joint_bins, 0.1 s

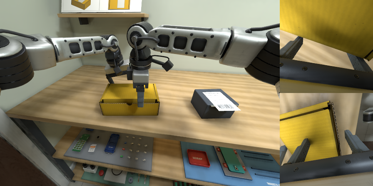R joints 106 11 -94 79 -79 91 -22, 480 -3 890, 8 0 -100, -100 1 -8, 85. L joints 105 12 -112 50 -62 70 34, 621 72 856, 17 -22 -96, 1 97 -22, 108. Torso joints 246. Base. Head 0 34. Camera 129 0 1138, 83 0 -56, 0 -100 0

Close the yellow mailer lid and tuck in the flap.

127 128 128 129 127 127 129 197 128 128 128 128 128 128 128 250 128 128 128 128 128 128
